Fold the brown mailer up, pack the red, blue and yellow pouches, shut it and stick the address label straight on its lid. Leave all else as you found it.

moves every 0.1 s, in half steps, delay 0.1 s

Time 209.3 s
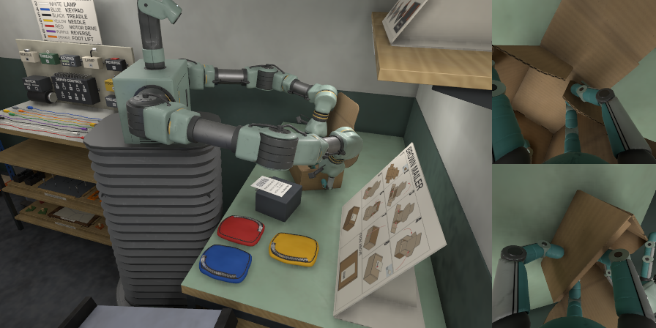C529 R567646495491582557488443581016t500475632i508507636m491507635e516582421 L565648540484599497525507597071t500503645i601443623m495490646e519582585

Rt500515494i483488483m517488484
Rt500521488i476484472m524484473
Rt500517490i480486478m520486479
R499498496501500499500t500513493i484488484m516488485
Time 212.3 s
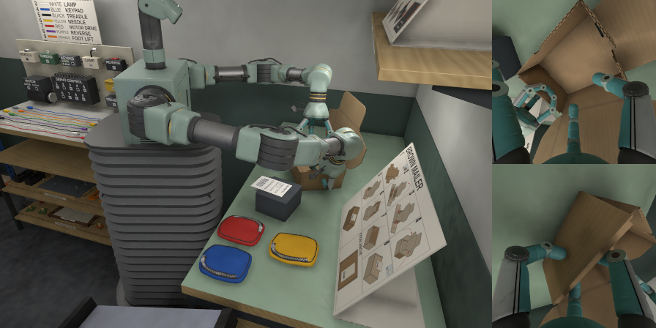C529 R567647494492582556488443581009t500479632i506505633m494505633e516582420 L563626521499597474497526597114t500541646i598444627m465479647e518578589

L512524415490486496500
L510522445i503498496
L504512473
hold
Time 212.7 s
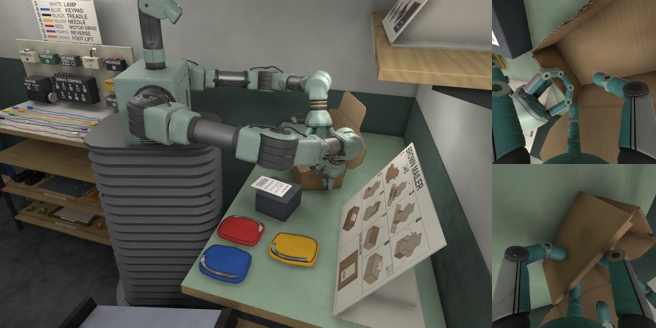C529 R567647493492582556488443581009t500479632i506505633m494505633e516582420 L565629505505594467487534593113t500541646i597444628m465479647e520584581

hold
hold
L499498501
hold
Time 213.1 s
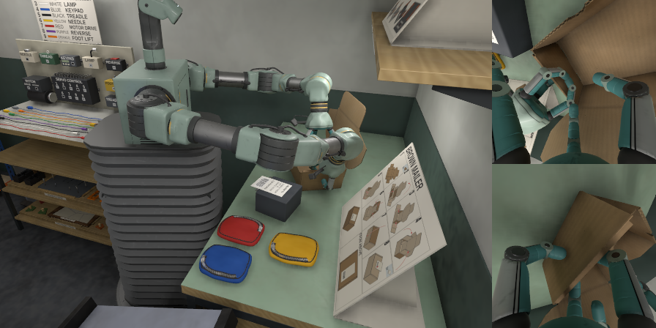C529 R567647494492582556488443581009t500479632i506505633m494505633e516582420 L565630504505594466487534593113t500541646i597444628m465479647e520585580

Lt500523500i498501502m481489500
Lt500525500i489506510m480489500
Lt500522500i490506510m482490499
Lt500513500m488493499
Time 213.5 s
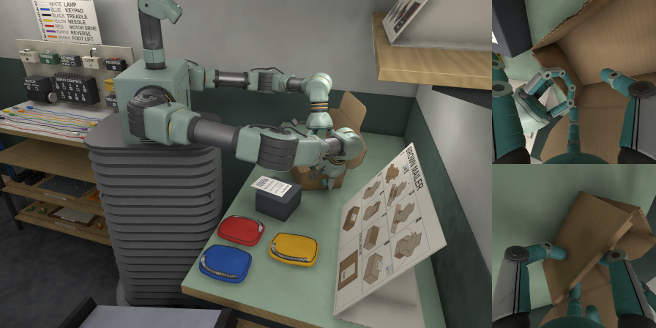C529 R567647493492582556488443581009t500479632i506505633m494505633e516582420 L565630504505594466487534593131t500559647i592447633m452472647e520585580

Lt500508500i499501501m491495500
Li500501500m493496500
hold
Li501500499
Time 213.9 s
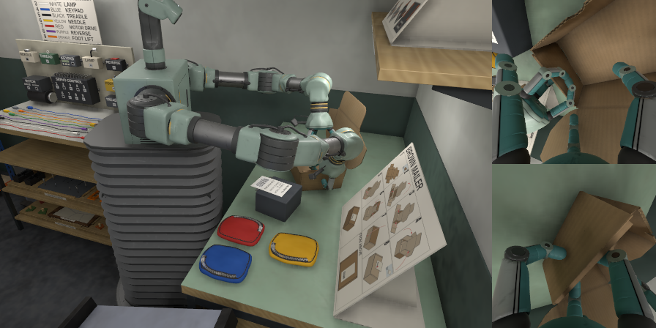C529 R567647493492582556488443581009t500479632i506505633m494505633e516582420 L565630504505594466487534593142t500572647i584452640m438464647e520585580

Li503498498
hold
hold
R497498503 L497508494i484509506
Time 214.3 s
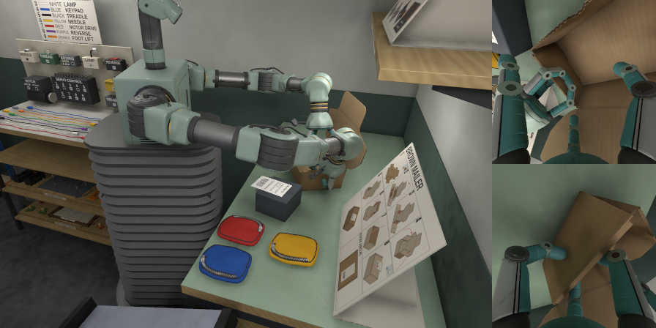C529 R567647493492582556488443581009t500479632i506505633m494505633e516582420 L565630504505594466487534593142t500573647i584452640m437464647e520585580

R496498504 L500516489
R497500506 L500524486i486508504
R496500507 L501524487
R496500507 L499524490i497502500
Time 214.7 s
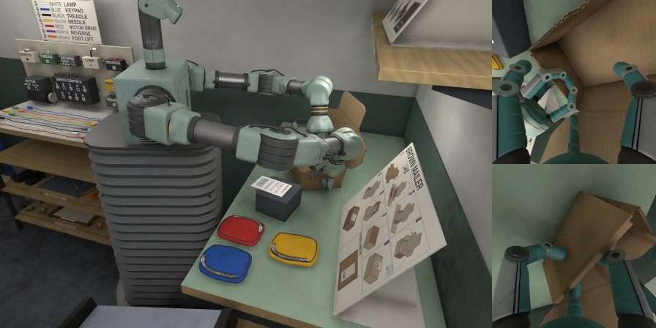C529 R567647494492582556488443581009t500479632i506505633m494505633e516582420 L566633502505594466487534593132t500573647i566462647m437464647e520587578

L499522493t500501501i497502501m504502501
L499514496t500490502i484509503m517510502
L499506499t500498500i496502501m504503501
Lt500490501i487507502m513508502
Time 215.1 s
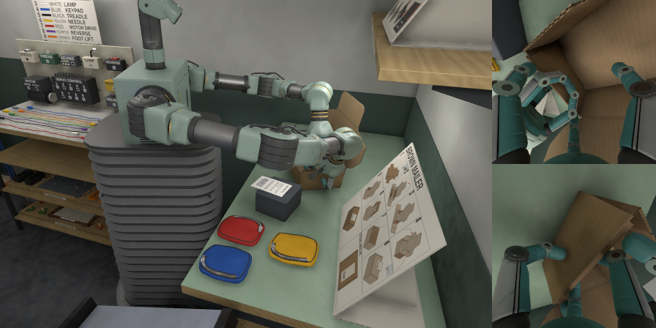C529 R567647494492582556488443581009t500479632i506505633m494506633e516582420 L566636501506594466487534593118t500568648i558467649m442467648e520589577

Lt500506498i506496497m494496499
Li507495497m493495499
Lt500510499i511493497m490493498
R497500503 Lt500506500i507496499
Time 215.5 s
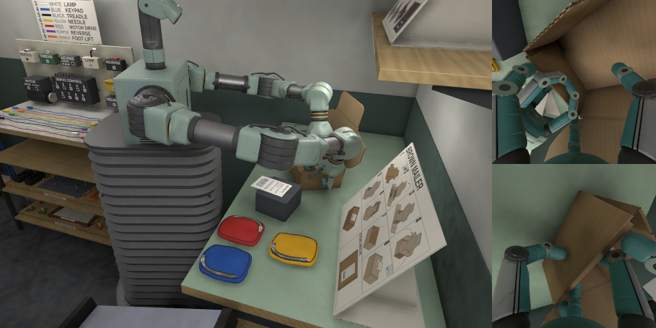C529 R567647494492582556488443581009t500479632i506505633m494506633e516582421 L566637501505594466487534593129t500572647i562464647m437464647e520589577

Lt500504500i503498500m498499500
hold
hold
Li499501500
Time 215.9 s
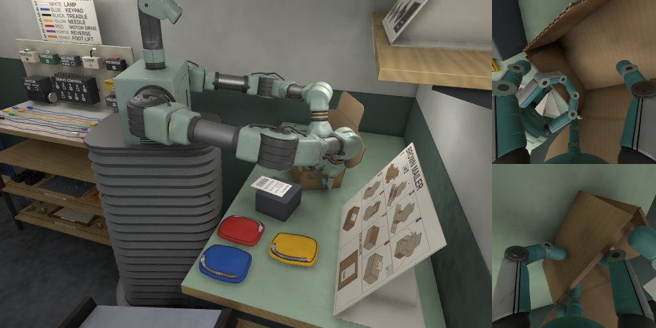C529 R567647494492582556488443581009t500479632i506505633m494506633e516582421 L566637501505594466487534593138t500577647i566462646m433461647e520589577

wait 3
L497502500
L497506500
R497502503 L497510500
L497512500
R497504503 L499514499
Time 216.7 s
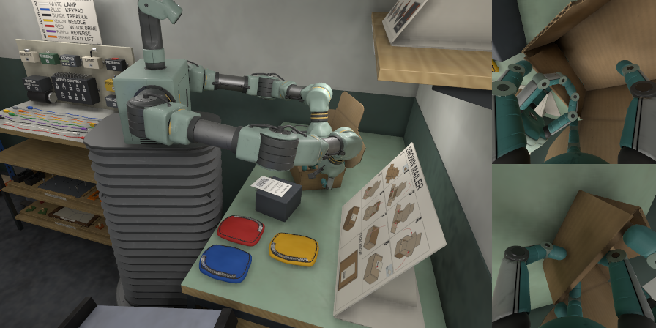C529 R567647494492582556488443581009t500479631i506505633m494506633e516582421 L566638501505594466487534593138t500577647i567462646m433461647e520590577

L499516499
L499518499i500501501
R497506506 L497520500
L497518500i499503502
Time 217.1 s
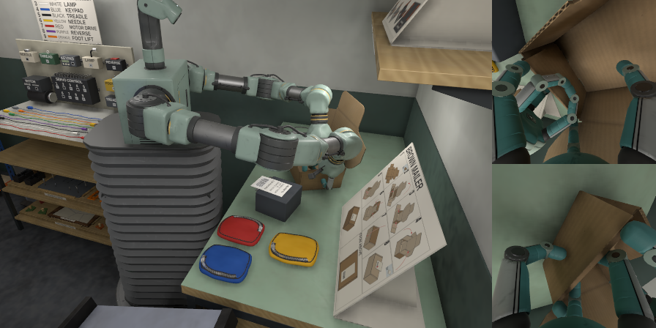C529 R567647494492582556488443581009t500479631i506505633m494506633e516582421 L566639500506594466487535593140t500577647i568459645m433460646e520591576

Li498504502m501503501
Li497506502m501504501
Lm501505501
Li497507502
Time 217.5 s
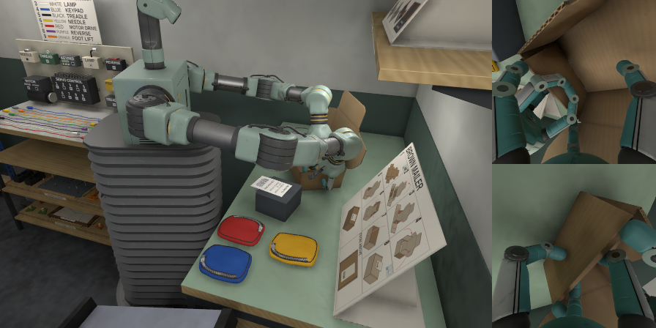C529 R567647494492582556488443581009t500479631i506505633m494505633e516582421 L566639500506593464487536592141t500577647i568458646m433459646e520591577

Li497507502m501505501
R497504506 Li497508503
Lm502505502
Li497508503m502505502
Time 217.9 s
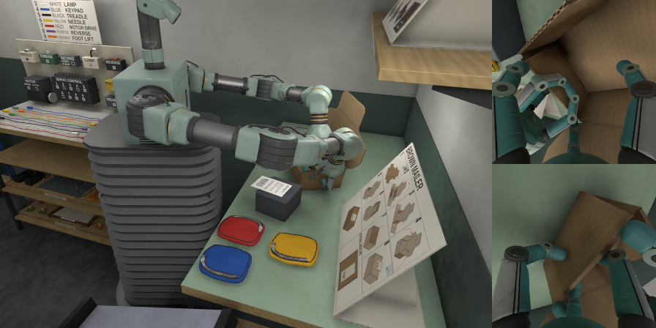C529 R567647494492582556488443581009t500479631i506505633m494505633e516582421 L566639500505593464487536592141t500577647i568459646m433460646e520591577

L497514503t500496500i494507502m505506501
L497506503t500496501i493506502m507506502
L497496503t500484503i478514505m523514504
L497492506t500472503i460524503m540524502
L497492511t500464500i447530498m552530497
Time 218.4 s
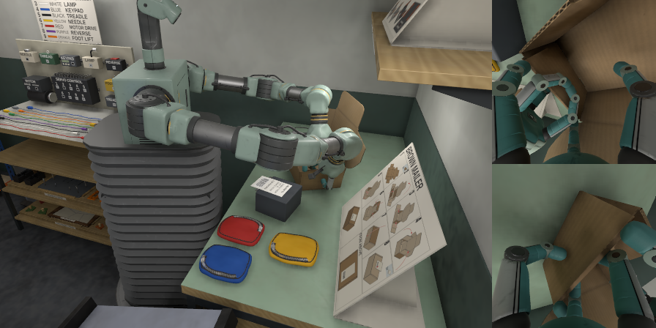C529 R567647494492582556488443581009t500479631i506506633m494506633e516583421 L566639500505593465487536593133t500571648i567462646m434463646e520591577

Lt500475498i459525495m540524494
L497504514t500525497i513494496m488491497
Li516490495m486487496
Li518490494m484487495
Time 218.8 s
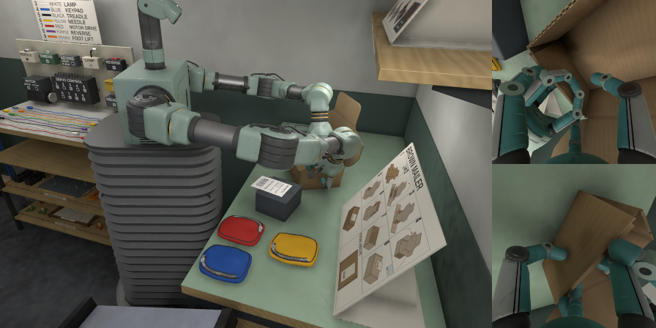C529 R567647496492582556488443582010t500480631i506507634m494507633e516582421 L566637501505594465487535593106t500555650i554466649m444468649e520590577

Ri495494495 Li513496496m488492496
Li504499499m499500500
Li497502502m504503502
Li494503503m506505502
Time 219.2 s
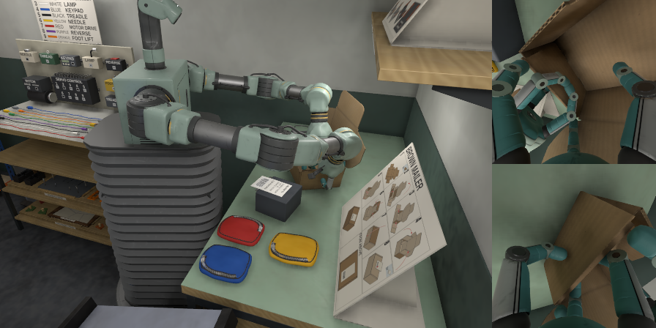C529 R567647495492582556488443581009t500480631i506506633m494506633e516582421 L566638502505594466487534593139t500572647i569460644m431459645e520590577

Li495503502m504503501
hold
Li495503501
Li493504501
Li492504501
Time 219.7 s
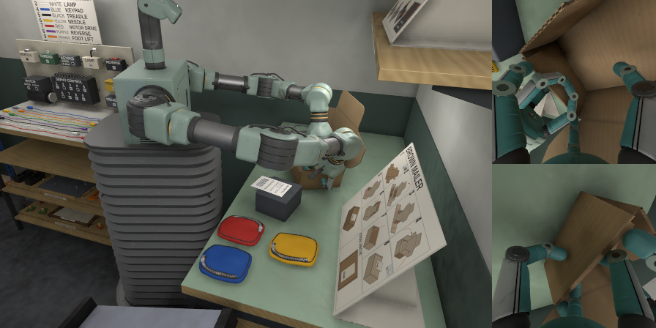C529 R567647495492582556488443581009t500480631i506506633m494506633e516583421 L566638502505594466487534593131t500573647i564463646m437463646e520590577

hold
L499498501500500500500
Li499500501
Li503499501
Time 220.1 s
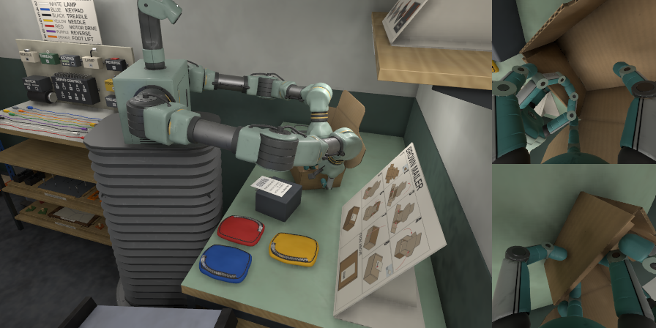C529 R567647495492582557488443581009t500480631i506506633m494506633e516583421 L566638502505594466487534593127t500573647i559465647m437463647e520590577

Li506497500
Li508497499
Li507497498
Li501500499
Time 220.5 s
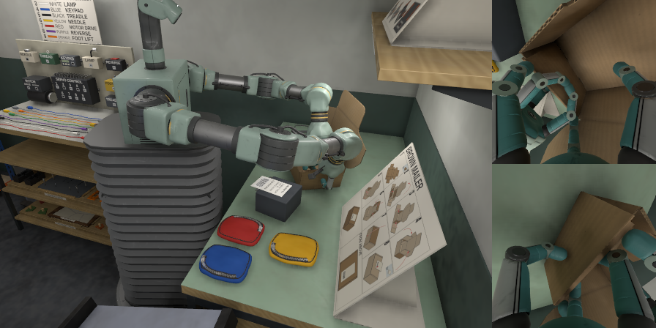C529 R567647495492582557488443581009t500480631i506506633m494506633e516583421 L566638502505594466487534593131t500573647i566463647m437464647e520590577

L499500501i497501500
L497506500
L497512500
L497518500
L499522501i498502501m501502501
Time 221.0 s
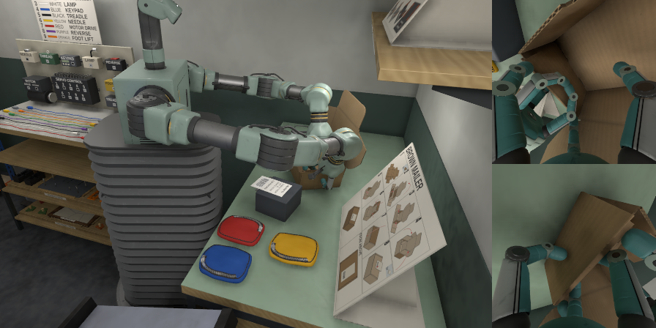C529 R567647494492582556488443581008t500480631i506505633m494506633e516583421 L566638501506594466487534593131t500573647i564462646m437463646e520590577

L499526501i497505501m502504501
L499530501i496508502m502508502
Li495513502m503511502
L497528503i493517503m503515503
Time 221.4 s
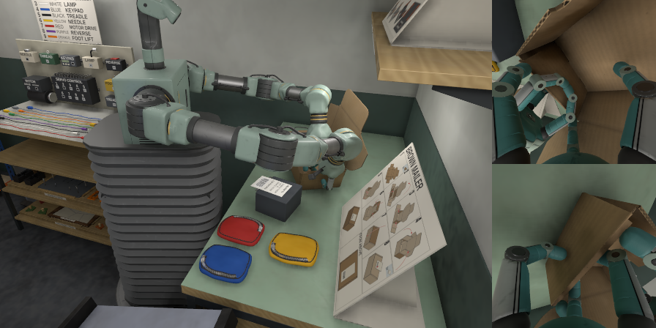C529 R567647494492582556488443581008t500479631i506504633m494505632e516583421 L566639501506593464488536592134t500573647i564459645m436460646e520591577

Li492521503m505519503
hold
Rm505497497 Li502492499m501495499
Rt500504499i494495495m505496496
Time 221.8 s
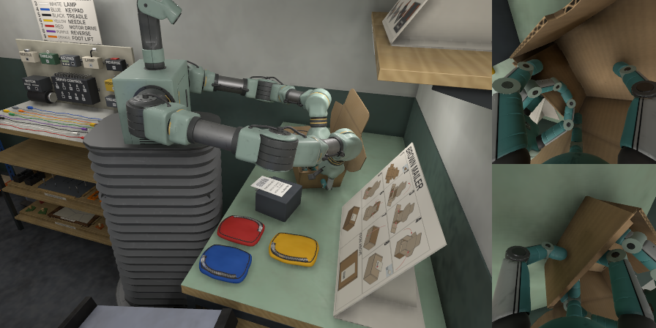C529 R567648495492582557488443581007t500480631i506505633m494505632e516583421 L566643501505594465487535593118t500573647i558478648m439476648e519593577

Ri493495495m506495496 Li507480497
Rm506495495 Lt500502499i511476494m497492499
Rt500505498i492495494m507495495 Lt500505497i512475492m497491498
Rt500506498i492495494 L497496500t500509497i512476491m496489498
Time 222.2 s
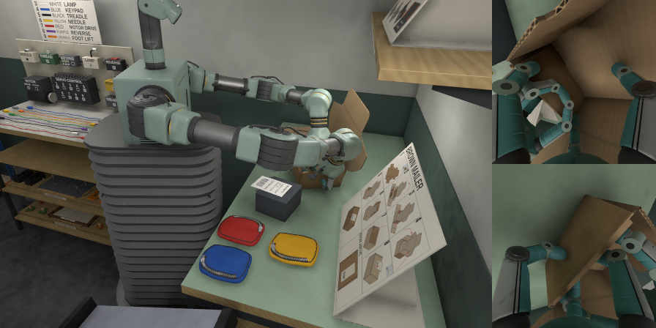C529 R567647494492582556488443581007t500479632i506504632m494504632e516583421 L566643502505594467487534593123t500570647i560468648m438466647e519593577

Rt500507497i491494493m508495494 L494494517496502499500t500513496i512477490m496489497
R494500508500500500500i490494493m509495493 L493488535493506499500t500510498i509481493
R496500513493500499500t500508497i490494492m509494493 L493488538490504499500
R494500514484500499500i489493491m510494492 L496486530489502500500t500492503i491521507m503508502
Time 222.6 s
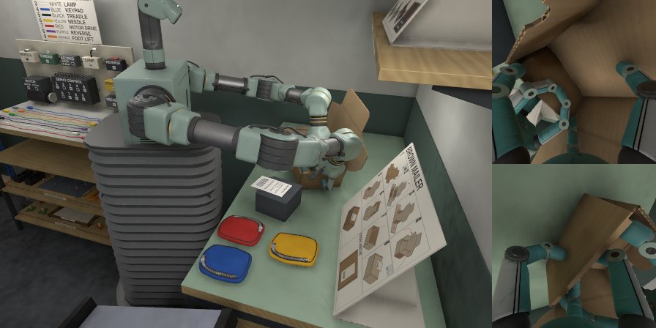C529 R567647494492582556488443581007t500479631i506504632m495504632e516583421 L566642504505594466489535593142t500578644i570449641m435456645e519592580

R494502514479500498500t500508497 L496486518489500500500t500492503i490522508m503509502
R496500513479500498500t500508496 L496484513487500499500i492516506
R494502511477500497500i488493490m511493491 L497484508487500499500i497502501
R496502510477500497500t500509495m511492490 L499484507484500499500
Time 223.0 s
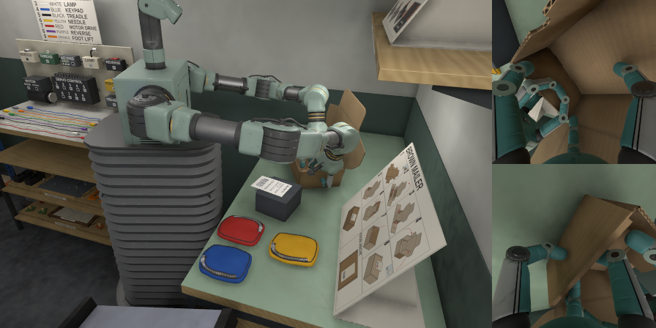C529 R567648496493588547488452587006t500480632i506504632m495504632e518579425 L565640508505591460490541591130t500573647i564465647m437463646e517594586

R496502507475500497500i487492489m512492490 L499484501479500498500
R497502503473500498500t500510495i486492488m513492489 L497486497473500496500
R497502503472500497500i486491488 L499490490470500496500
R497502500472500497500t500512494i484491487m515491488 L500498483469500497500
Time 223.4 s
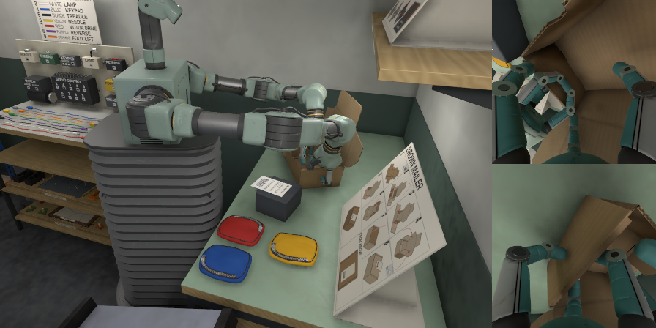C529 R567648497495594534487465593006t500480632i506503632m495503632e520574431 L565637508506586449491551586129t500572647i563464647m437463646e515597590

R497504500472500497500t500513493i483491486m515491487 L502508473472500497500
R499504499472500497500t500513492i483491486m516491486 L502516470475500497500
Ri482491485m517491486 L500514477
Rt500514491i482490484m517490485
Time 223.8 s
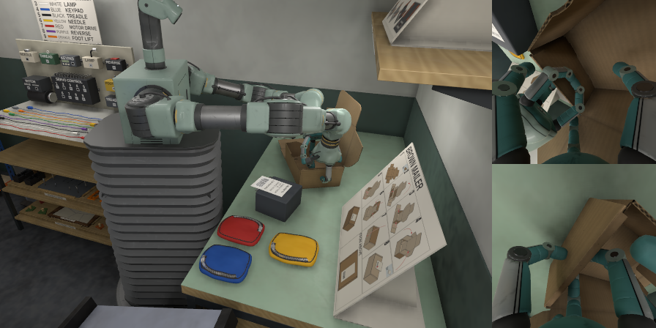C529 R567648497496598518486482597005t500481633i506502632m495503631e521569438 L566638504507576436492565576129t500572647i563464647m437463646e512605591

Rt500515490i481490483m518490484
Ri480489482m519490483 L499498496
R497502494t500516490m519489483
Rt500516489i479488481m520489482
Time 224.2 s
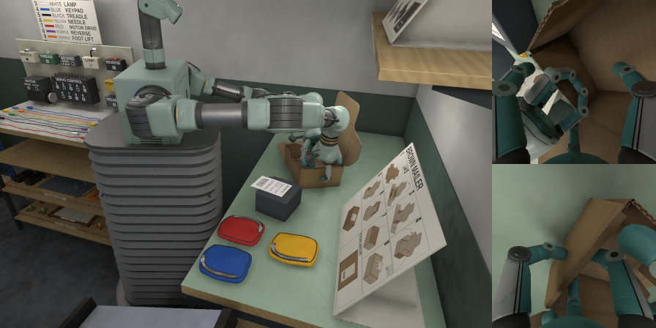C529 R567649497497599514486486598004t500481633i506503632m495503631e522568441 L566639503508574433492567574129t500572647i563464647m437463646e512608591

Ri479488480m520488481
Rt500517488i478488479m521488480
Rm521488479 L496500499500498500500
Rt500518487i477487477m522488478 L496504499500496500500e496514496
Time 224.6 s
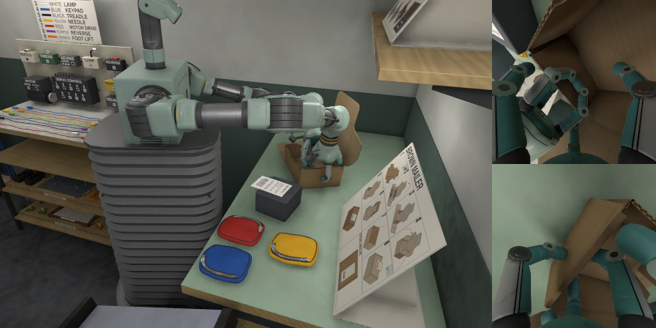C529 R567648497497599514486486598004t500481633i505503632m495503632e522568441 L566639503508574433492567574129t500572647i563464647m437463646e512608591

L496506499500494500500
Rt500519486i476487476m523487477 L496508499
R499502496497500500500i476486475m523487476 L496510496500496500500
Rt500519485i475486474m524486475 L497512494
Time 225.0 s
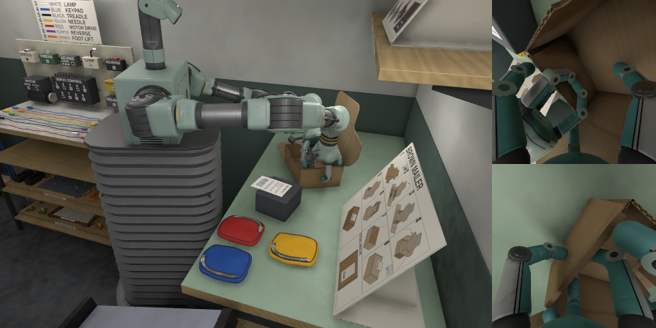C529 R567648497497599514486486598004t500482633i505503632m495503632e521568441 L566640503509574433490567573129t500572647i563464647m437463646e511610591

R499504496496500499500t500520485i475486473m524486474 L497514494
R497504497496500499500 L499516496
R497504497 L499520496i500503500m501502501
R497504497496500501500t500520484 L500522494t500501499i500505500m501504502
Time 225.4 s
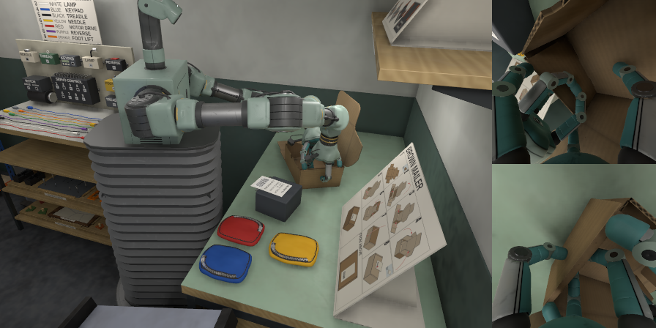C529 R567648497497599512486488598004t500482633i505503632m495503632e522567442 L566642502510573433490568573131t500572647i563461646m437462646e510611590

R497504497493500501500 L499522493t500502499i500508501m502506503
R499504496489500500500 Lt500504498i499511502m502509503
R499504496487500499500 Lt500505499i498513503m502512503
R499504496487502499500
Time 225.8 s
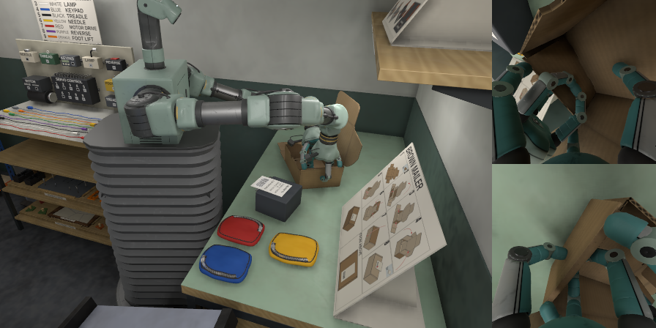C529 R567649497498600507486493599004t500482633i505502632m495502632e522567445 L566642502511572432490569572131t500572646i565462645m437462647e510612590

R499504496486502497500
R499504496487502499500
R497504494490500499500
hold
